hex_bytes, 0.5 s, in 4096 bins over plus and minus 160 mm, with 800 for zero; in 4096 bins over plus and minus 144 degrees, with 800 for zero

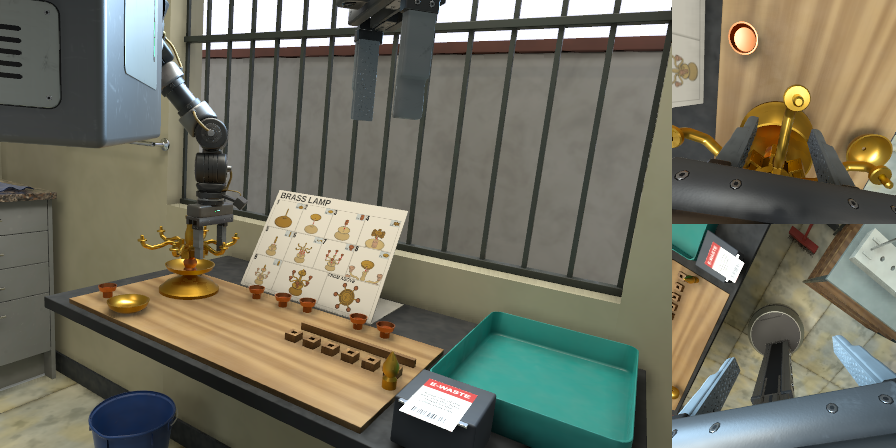R 38 -29 426, 0 100 0, 23 0 -97, 110. L -289 308 1164, 2 100 -1, -54 1 -84, 60. Camera 437, 1 18 98, 100 -8 0

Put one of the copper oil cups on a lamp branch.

8008008008008008000007F980A5BA800800800756
